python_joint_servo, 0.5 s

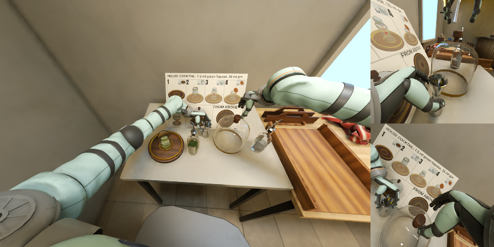R joints 84 61 -68 110 85 -79 97, 534 -120 223, -1 18 -98, 100 4 0, 50, tips 13 8 104, 17 70 105, 3 70 105. L joints 61 19 -36 41 129 -82 -1, 554 11 59, -54 -52 -66, -67 74 -3, 22, tips 13 -15 104, 13 -63 105, 6 -37 61. Torso joints 280. Base. Head 13 43. Camera 121 17 566, 65 16 -74, 22 -98 -2
right.servo_j([1.461, 1.061, -1.188, 1.916, 1.489, -1.385, 1.689])
right.gripper.move(0.050)
right.move_thumb(0.013, 0.008, 0.104)
right.move_index(0.017, 0.070, 0.105)
right.move_middle(0.003, 0.070, 0.105)
left.servo_j([1.057, 0.325, -0.625, 0.713, 2.245, -1.432, -0.018])
left.gripper.move(0.022)
left.move_thumb(0.013, -0.015, 0.104)
left.move_index(0.013, -0.063, 0.105)
left.move_middle(0.006, -0.037, 0.061)
torso.move(0.280)
base.move(0.000, 0.000, 0.000)
head.move(0.218, 0.751)

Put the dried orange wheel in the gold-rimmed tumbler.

right.move_thumb(0.013, 0.007, 0.104)
right.move_middle(0.003, 0.071, 0.105)
left.servo_j([1.106, 0.327, -0.605, 0.639, 2.277, -1.489, -0.023])
left.gripper.move(0.023)
left.move_index(0.013, -0.064, 0.105)
left.move_middle(0.005, -0.036, 0.062)
head.move(0.217, 0.750)
